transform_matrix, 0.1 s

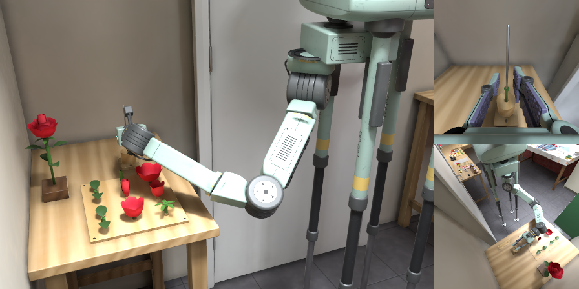R 765 -168 116, 17 -95 -26, -98 -17 0, 26. Base. Camera 696 1138 635, -16 -90 -41, -98 18 -1
matrix: 0.046 -0.985 0.168 0.765 -0.255 -0.174 -0.951 -0.168 0.966 0.000 -0.259 0.116; gripper: 0.026
base: 0.000 0.000 0.000

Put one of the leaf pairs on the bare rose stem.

matrix: 0.046 -0.985 0.169 0.765 -0.256 -0.175 -0.951 -0.168 0.966 0.000 -0.260 0.116; gripper: 0.030
